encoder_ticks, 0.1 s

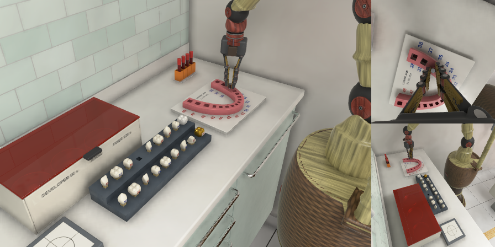R joints 27 18 29 90 0 43 -138, 548 -263 68, 0 0 -100, -94 -35 0, 13. Torso joints 257. Camera 30 828 710, 45 -68 -58, -83 -56 0
2357,2255,2378,3068,2052,2534,480,13,257

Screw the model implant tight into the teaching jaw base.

2357,2256,2379,3067,2052,2534,690,0,257
